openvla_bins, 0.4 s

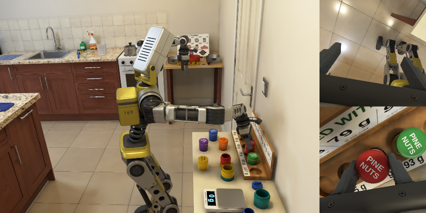R 493 204 1522, 38 89 25, -37 39 -84, 53. L 168 -239 1912, 6 91 41, 14 40 -91, 110. Base. Camera 920, -6 -91 -41

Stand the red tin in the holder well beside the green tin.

128 130 129 128 128 128 99 128 128 128 128 128 128 255 128 128 128
